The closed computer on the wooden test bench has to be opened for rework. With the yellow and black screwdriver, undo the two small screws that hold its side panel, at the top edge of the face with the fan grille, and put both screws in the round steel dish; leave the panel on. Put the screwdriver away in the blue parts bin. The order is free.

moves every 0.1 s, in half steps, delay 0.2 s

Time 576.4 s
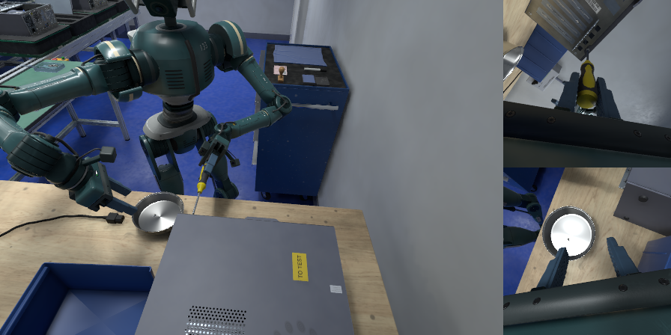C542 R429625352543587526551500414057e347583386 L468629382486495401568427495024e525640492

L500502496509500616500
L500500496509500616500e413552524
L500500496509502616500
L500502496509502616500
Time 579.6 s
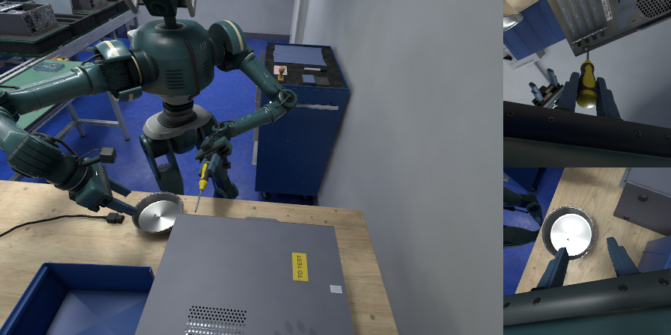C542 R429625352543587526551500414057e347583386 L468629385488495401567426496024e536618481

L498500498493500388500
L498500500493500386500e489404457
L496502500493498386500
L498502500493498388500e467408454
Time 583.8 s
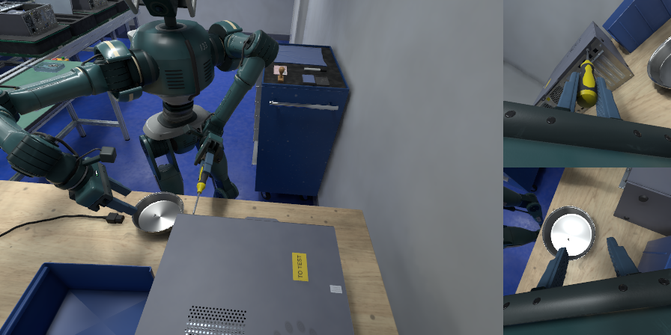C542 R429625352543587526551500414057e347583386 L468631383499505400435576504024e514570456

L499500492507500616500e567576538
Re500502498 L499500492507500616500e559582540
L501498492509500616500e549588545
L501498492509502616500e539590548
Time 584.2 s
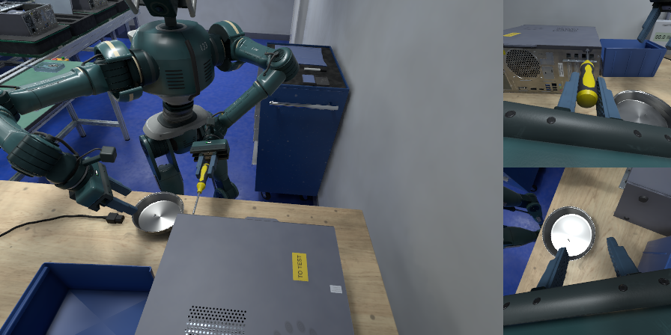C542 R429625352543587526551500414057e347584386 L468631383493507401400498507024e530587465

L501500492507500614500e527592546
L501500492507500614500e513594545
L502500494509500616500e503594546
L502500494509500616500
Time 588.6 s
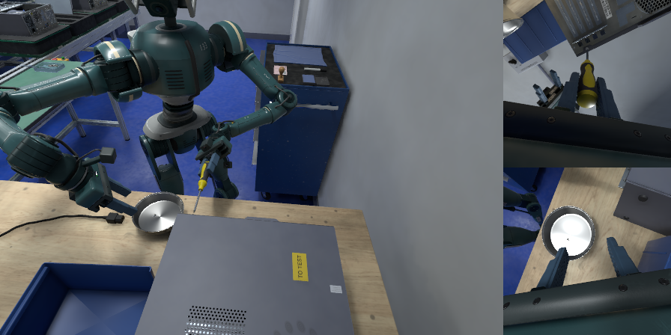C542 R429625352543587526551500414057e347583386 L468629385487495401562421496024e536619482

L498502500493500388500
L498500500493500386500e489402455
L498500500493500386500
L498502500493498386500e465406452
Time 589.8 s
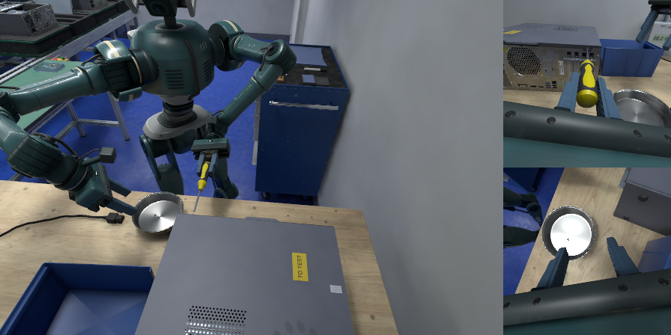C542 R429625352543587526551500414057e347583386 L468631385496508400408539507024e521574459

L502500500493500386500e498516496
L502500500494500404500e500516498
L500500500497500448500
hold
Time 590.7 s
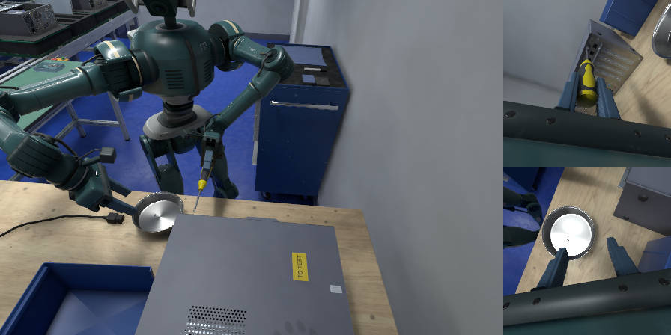C542 R429625352543587526551500414057e347584386 L469631385501502400482598502024e521578458

L500500494
L500500494
L500498494
L500498494
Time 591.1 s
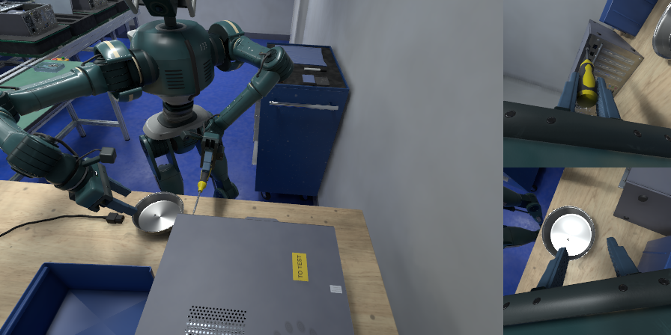C542 R429625352543587526551500414057e347583386 L469631384501502400483599502024e520578458

L500500494
L500500494
hold
hold
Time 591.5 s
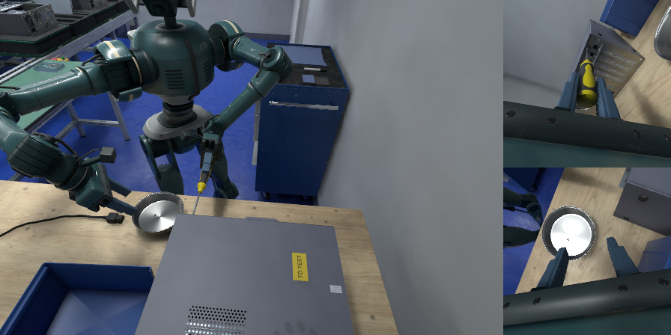C542 R429625352543587526551500414057e347584386 L469631383501502400483599502024e520578458

hold
Le484482493
L498500494e463462484
Le445450479
L498500494e435448480
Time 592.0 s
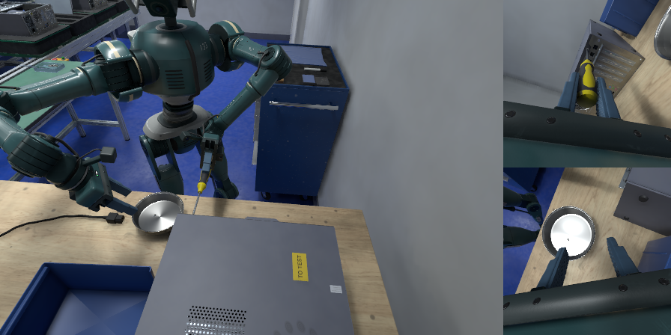C542 R429625352543587526551500414057e347584386 L469631383501502400483599502024e516574456

L498500494e433450484
L498500494502502526500e468474494
L498500494505502574500
L500500494507502606500
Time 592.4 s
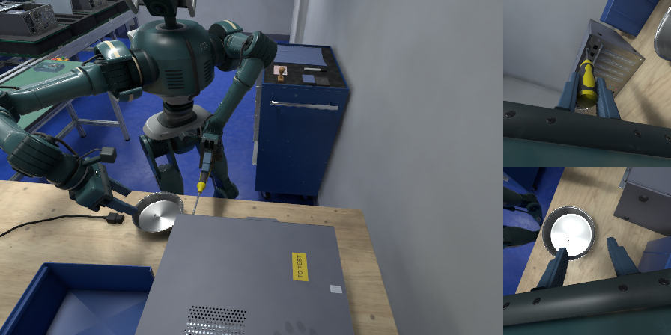C542 R429625352543587526551500414057e347584386 L469631383502502400476597502024e505565453

L500500494507502614500
L500500494507502616500e576564535
L500500494507502616500
L500498494509500616500
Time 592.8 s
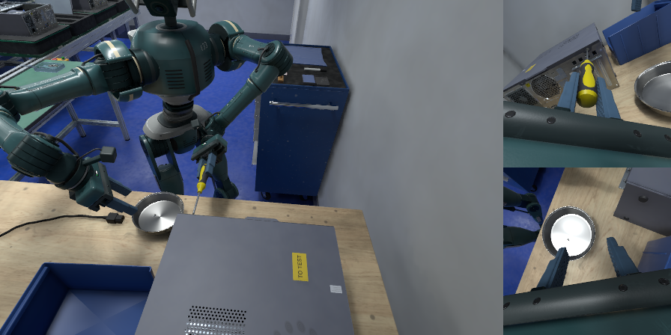C542 R429625352543587526551500414057e347584386 L468631383496507400412547507024e522577460

L500498494509500616500
L500500494507500616500e539590546
L500500494507500616500
L502498494507500614500
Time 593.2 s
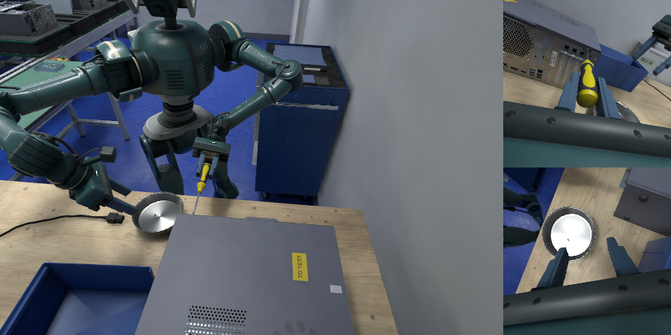C542 R429625352543587526551500414057e347584386 L468630383489507401408462507024e534596470

L502500494507500614500e505594546
L502500494509500616500
L502498494509500616500
L502500496509500616500e471594544
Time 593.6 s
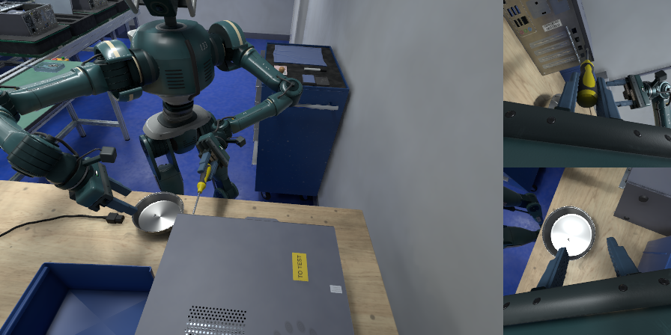C542 R429625352543587526551500414057e347584386 L467630383485501401470405503024e536617480

L502500496509500616500
L502500496509500616500e448586539
L500502496509500616500
L500502496509500616500
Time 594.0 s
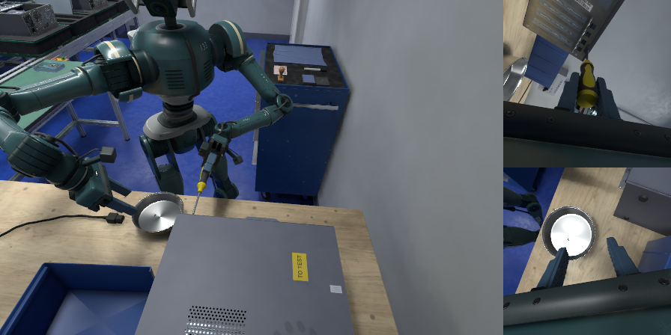C542 R429625352543587526551500414057e347584386 L467629383486495401555416497024e528637490

L500502496509500616500e420568533
L500502496509500616500
L500502496509500616500
L500502496509500616500e407542522
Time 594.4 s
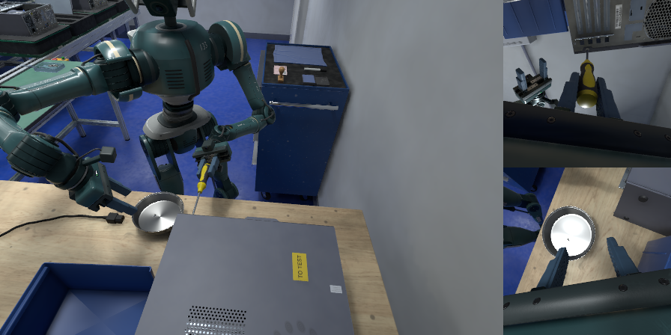C542 R429625352543587526551500414057e347583386 L468629383493491401599488494024e510653499

L500502496509500616500
L500502496507500616500e419522511
L500502496508500618500e456508501
L502502496507500616500e484500493
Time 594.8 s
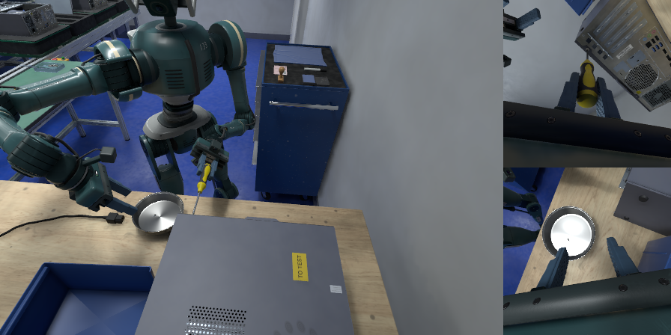C542 R429625352543587526551500414057e347583386 L468629383499494400572569495024e491660503

L502502496507500616500e497498490
L500502496507500616500e497498490
L500500496507500616500e495498490
L500500498506500590500e498498494
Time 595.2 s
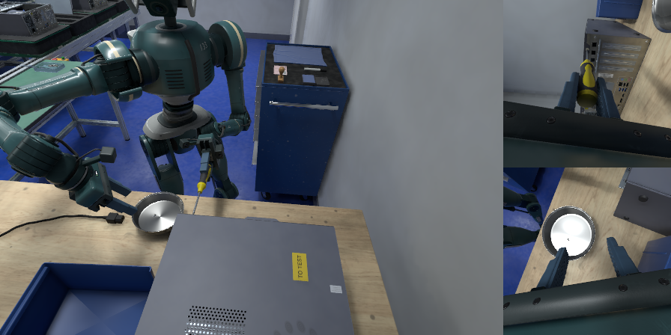C542 R429625352543587526551500414057e347583386 L468630383501501400493600501024e489660502

L500498504503500544500
L501500508
L499500512
L501500516
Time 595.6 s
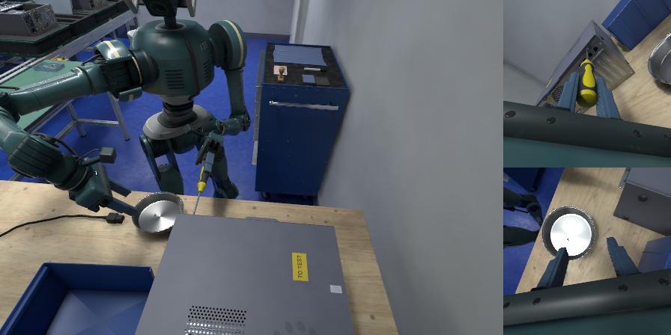C542 R429625352543587526551500414057e347583386 L468630383500504400453588504024e489660502

L501498520
L501500522
L501500522e507504518
L501500518e507502514
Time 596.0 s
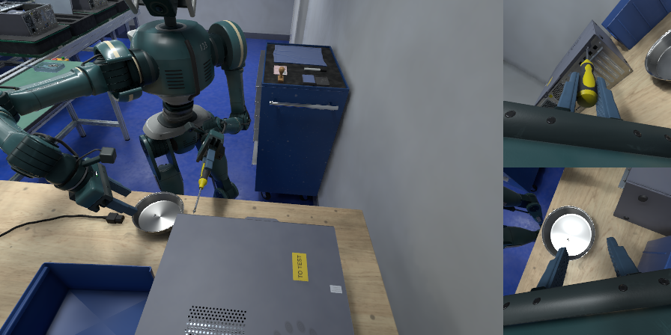C542 R429625352543587526551500414057e347583386 L468630387500504400453588504024e489661506

Le502500506
hold
hold
L496494502506506500500
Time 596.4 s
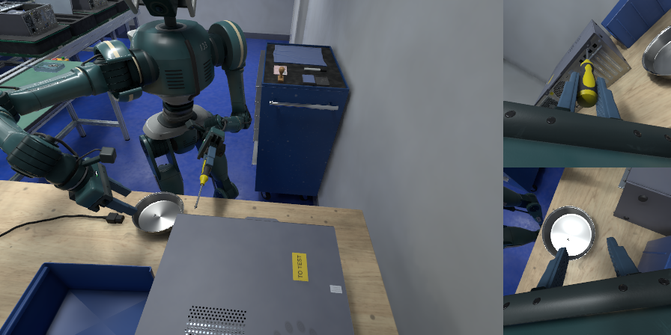C542 R429625352543587526551500414057e347583386 L468630390500504400453588504024e490662508

L494488506512512499500
L493484510520520497500
L489482513526526496500
L485484513528530494500
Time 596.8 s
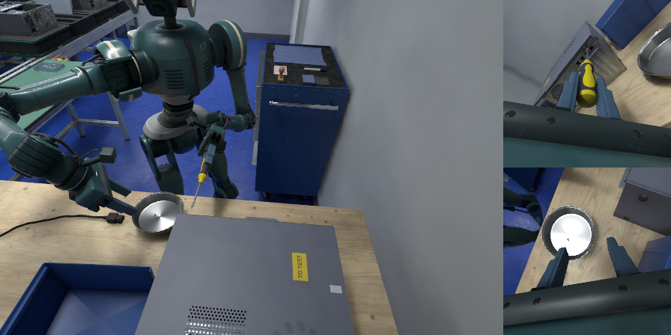C542 R429625352543587526551500414057e347583386 L467628391491513401455588516024e499659504

L483486513528534492500
L481488509530534492500
L480492505530534492500e561436448
L480498501527534490500e549436449
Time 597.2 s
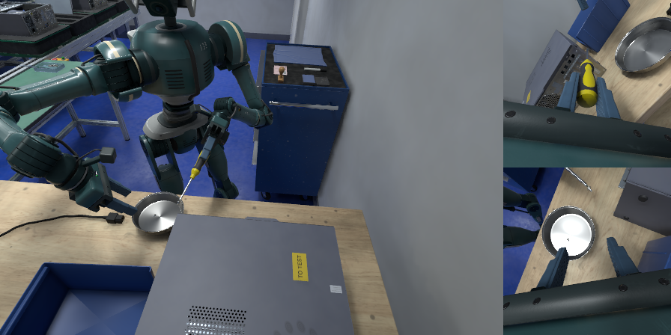C542 R429625352543587526551500414057e347583386 L463625394469535412468584545024e516647493

L480502497525534488500
L478504493525536488500
L475508492523536488500
L477512489521534489500
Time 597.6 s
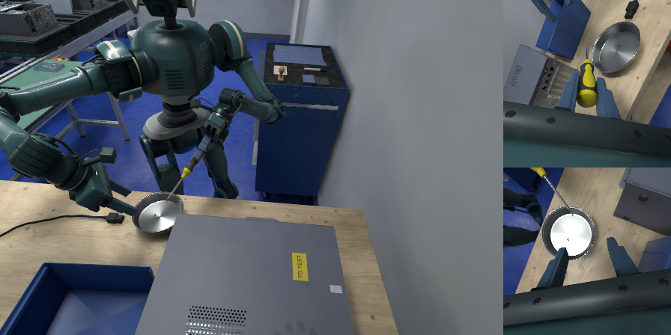C542 R429625352543587526551500414057e347584386 L459626394452556432491574567024e524634482

L479514487517530489500
L485512489513522491500
L490508493510514493500
hold
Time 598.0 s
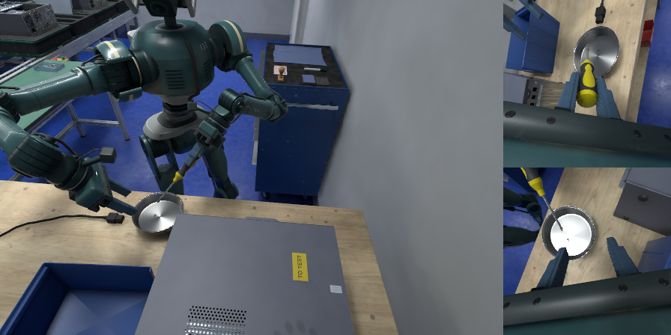C542 R429625352543587526551500414057e347584386 L454629391444568453513564576024e523626472

L500500500502502500500
L500500500
hold
L500502498
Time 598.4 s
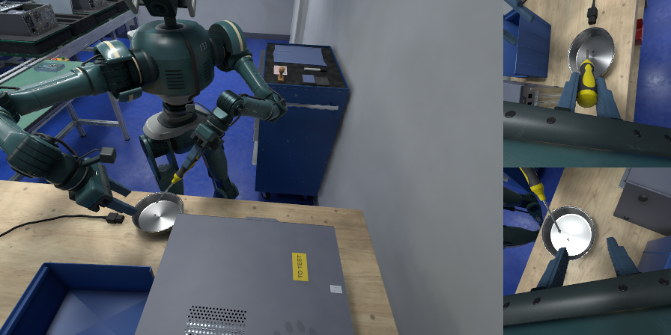C542 R429625352543587526551500414057e347584386 L454629391444570456516561577024e522624471

L503518492496496500500
L507536486494494498500
L509546481492494499500
L507546484492494501500
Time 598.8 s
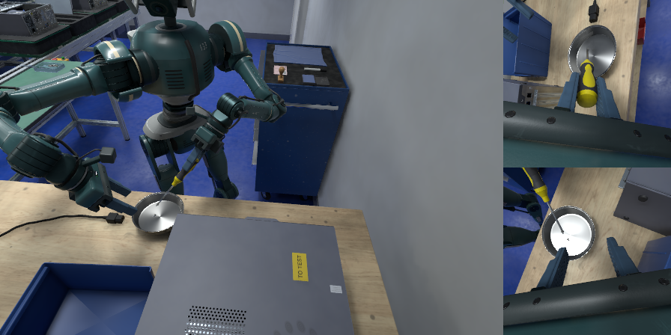C542 R429625352543587526551500414057e347584386 L454633389445569453515563576024e521627472

L503540490496496500500
L502528494500498498500
L494506492505498492500
L485490491513498483500
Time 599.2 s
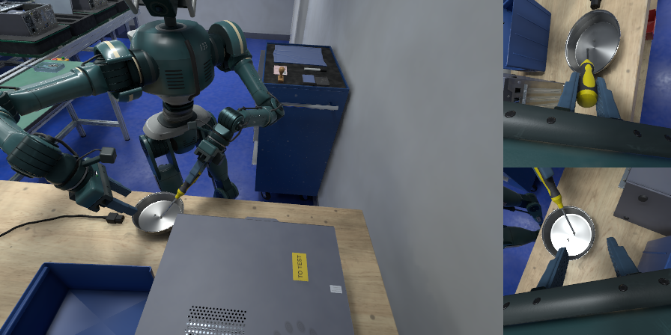C542 R429625352543587526551500414057e347584386 L455641387446568449513566574024e520631475

L481482487517500479500
L483482487517500479500
L483482489517500481500
L483486489515500483500
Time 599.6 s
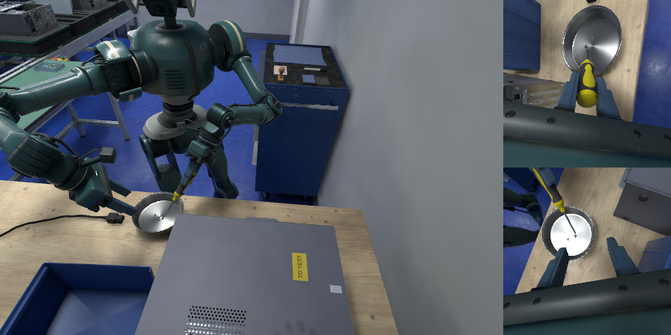C542 R429625352543587526551500414057e347584386 L452638384457580457521555581024e516622465

L490492495509500489500
L500500498
L508502497
L512500495
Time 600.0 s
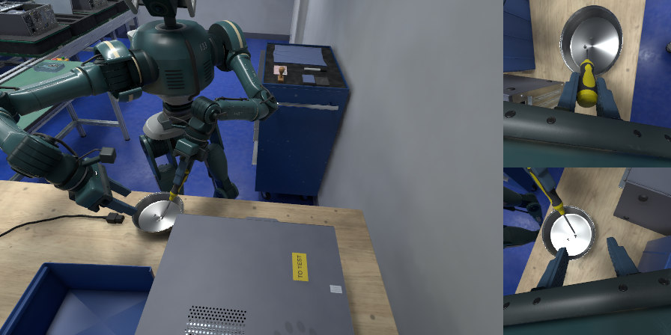C542 R429625352543587526551500414057e347584386 L450636382464586463525547584024e511616459

L513494491
L513486489e506482496
L510474495496500502500
L508466501495500508500
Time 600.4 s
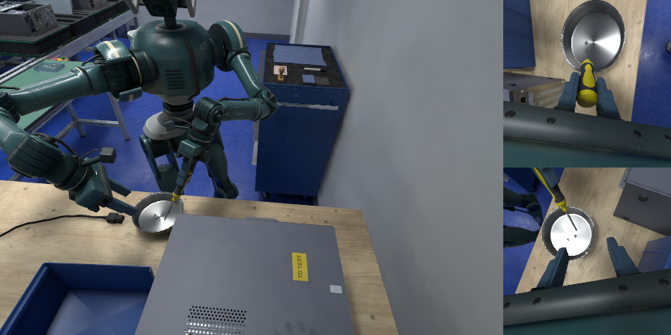C542 R429625352543587526551500414057e347584386 L452635381464586463525547585024e512614459

L505460510491500513500
L501462514489500513500
L501476510493500508500
hold
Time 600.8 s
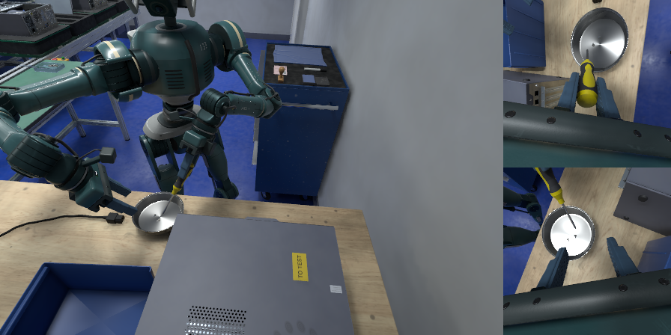C542 R429625352543587526551500414057e347584386 L453627382458580458521554581024e516615461

hold
hold
R515498515504496494500 L504498500494500506500
R530494532509494487500 L510498499489500513500
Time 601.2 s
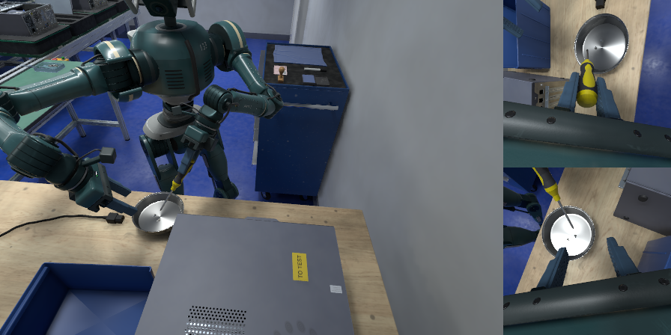C542 R429625352543587526551500414057e347584386 L454626383457579457521555581024e516615462

R545492545513492481500 L518498499483500519500
R554492555517488477500 L522496497482502525500
R556490559517488477500 L522494497480502525500
R554490555517490477500 L520494497479500523500
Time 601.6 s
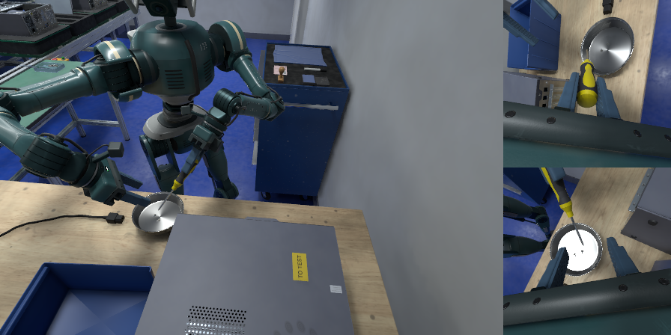C542 R438624362552577537557501418057e348584385 L457626382446567449513566574024e520623468

R543490543513492481500 L516496499485500519500
R528492530509494485500 L512498499489500513500
R513498517 L506498500494500506500
R504500506502498498500 L502500500498500502500
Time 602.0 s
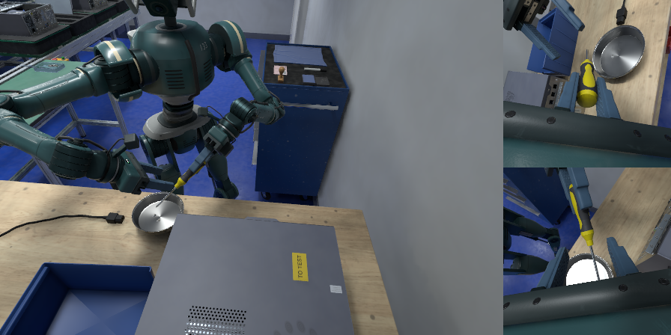C542 R448622371559565547562500422057e349586384 L460625382437552442502576566024e521630475

hold
hold
R514510505500500500492e508494497
R527520510500500500487
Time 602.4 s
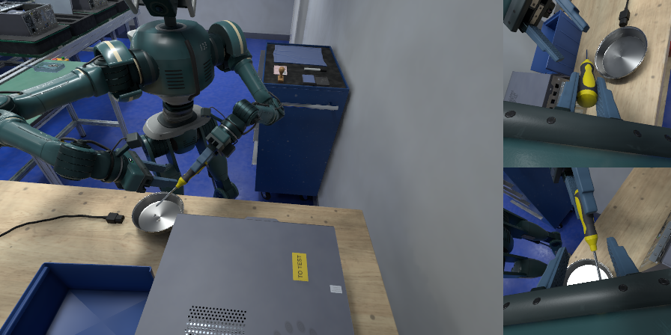C542 R448622372559564548563500422057e350586383 L460625382437551442502576565024e521631475

R531522514
R527524514
R523522515498502500500
R519520513
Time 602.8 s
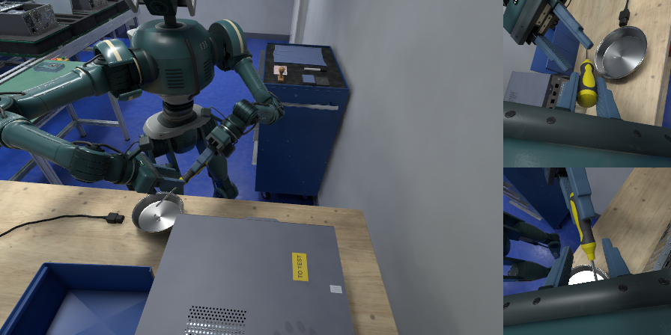C542 R454627375559564548563500422044e354586381 L460625382437551442502576565024e521631476

R511512509500500500500
R504504504500500500497
R500500500500500500500
R498498500500500500460
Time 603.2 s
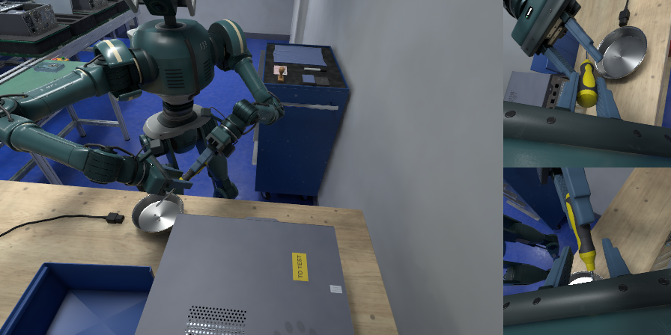C542 R457630377560565548562500422041e355586380 L460625382437551442502576565024e521631476

R500498500
hold
hold
hold
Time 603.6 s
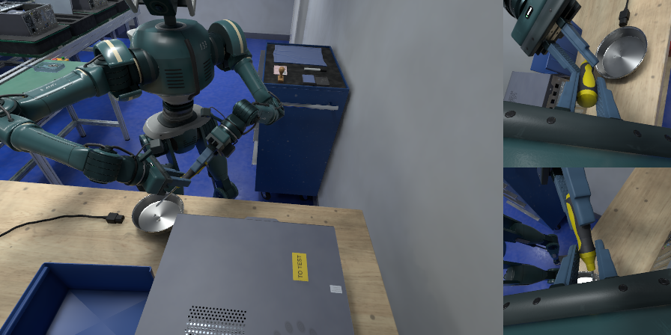C542 R457629377560565548562500422023e355586380 L460625382437551442502576565024e521631476

hold
L500500500500500500532
hold
hold
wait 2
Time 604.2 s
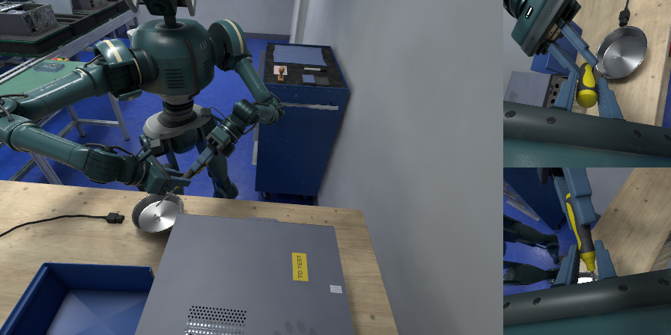C542 R457629377560565548562500422023e355586380 L460625382437551442502576565039e521630476

hold
hold
hold
L506494508
L519484519
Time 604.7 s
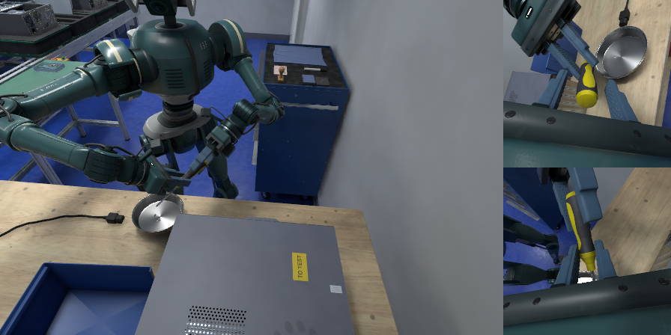C542 R457629377560565548562500422023e355586380 L460625382437551442502576565056e521630476

R494496492498502502500 L534470534500500500503
R483488477496504506500 L549460547
R467478460495508510500 L554456555500500500513
R454472445491512515500 L552456561e549486541
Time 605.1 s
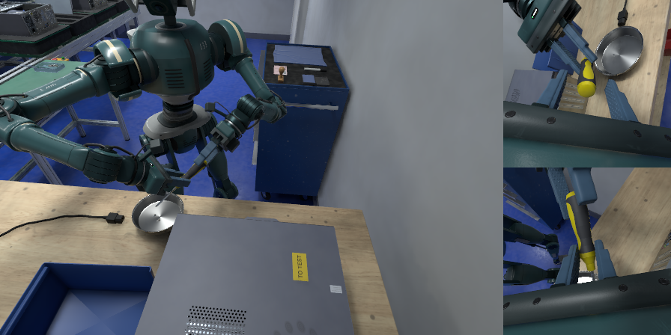C542 R456629376559566546562500421023e354586381 L466620387437551442502576565059e527629480

R446468431489516517500e485484511 L548456563500500502523
R445468419487518519500 L546458565
R446474409487522521500 L538466558500502500519
R450484403487528521500 L529476542
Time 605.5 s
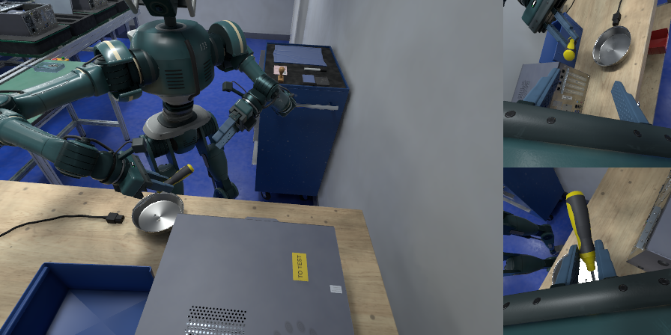C542 R445622362555575535553500415023e351583383 L478610401437551441501576565086e536627490

R457492399489530519500 L518484525
R463498394489532517500
R471504392489536515500 L500498502
R475510389489538515500e537484482
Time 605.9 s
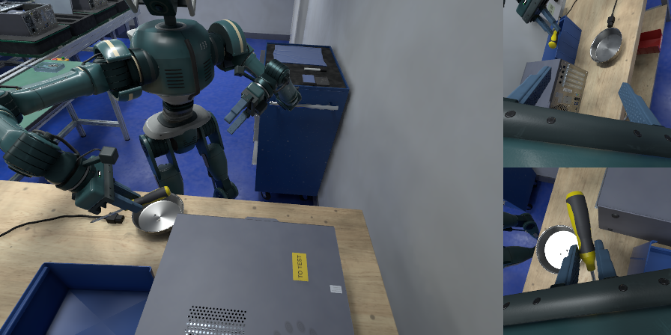C542 R435619340549586517535499406023e354581381 L483606409437551442501576565100e539625495

R475516389491536513500 L500500500
R473518391491532511500
R474526401493524508500
R474530413494516506500
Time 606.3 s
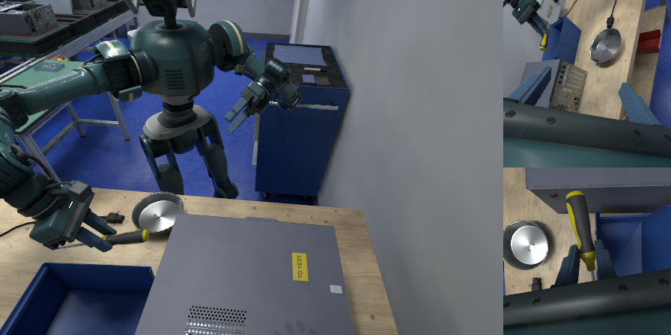C542 R429621316542591499508495400023e363579377 L483606409437551442501576565100e539626494

R478530431496508504500
R483524451496504500500
R490516473
R497508490
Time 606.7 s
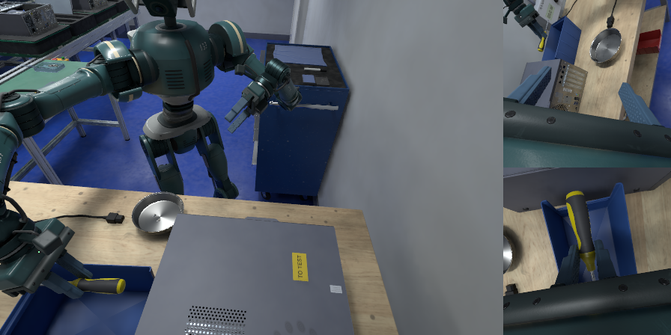C542 R423627299537592492498492400023e374580373 L483606409437551442502576565100e539626494

hold
hold
hold
R500520500
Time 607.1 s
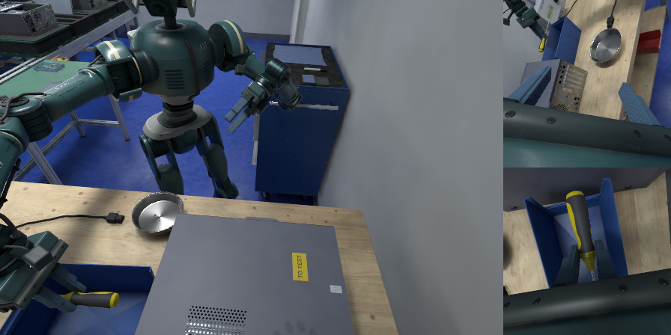C542 R422629297538592491498491400023e376581373 L483606409437551442502576565100e539626494

R502542502500498502500
R502558502
R504566502
R502568500
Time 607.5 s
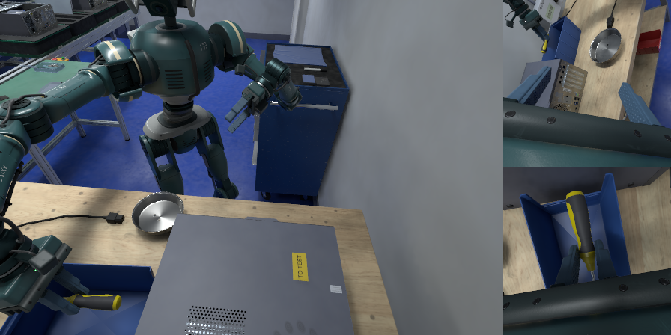C542 R422635297537593491499491400023e376584373 L483606409437551442502576565100e539626494

R500568500
R500570500
R500568498
R500564498
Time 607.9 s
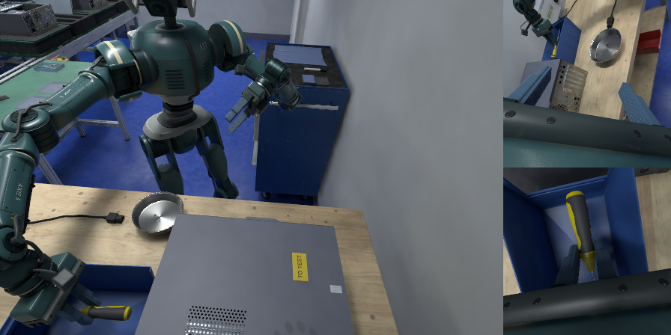C542 R422651297537593492499491400023e377591372 L483606409437551442502576565100e539626494

R500558500
R500542500
R500526500
R502514500
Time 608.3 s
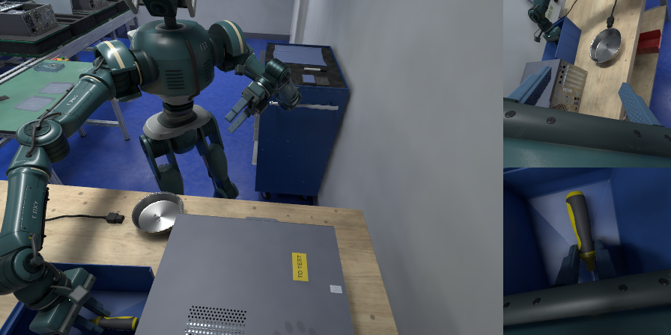C542 R423664297537593492499491400023e381597372 L483606409437551442502576565100e539626494

R500508500
hold
hold
R500504500500500502517
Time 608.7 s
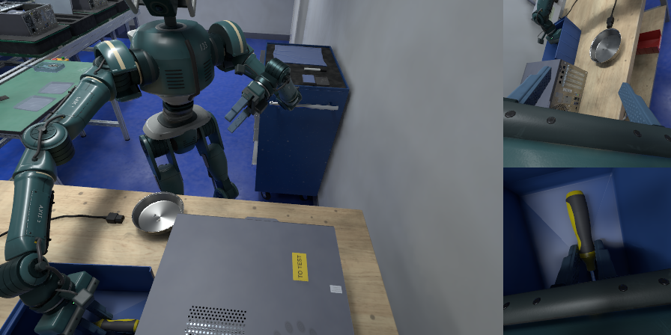C542 R423666297537592491499491400023e382597372 L483606409437551442502576565100e539626494

R500500500
R500498500
R500492500
R500478500
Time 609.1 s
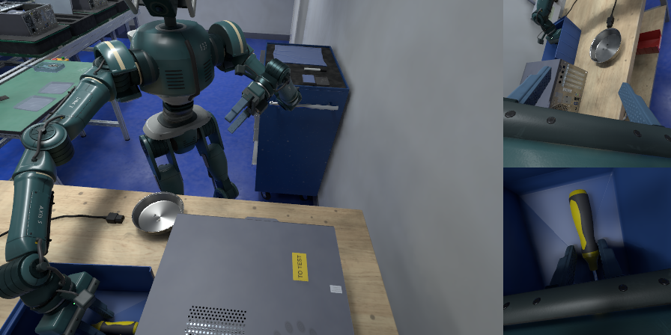C542 R423666297537593491499491400040e381597372 L483606409437551442502576565100e539626494

R500458500
R500434502
R498416502e478454499
R500406502
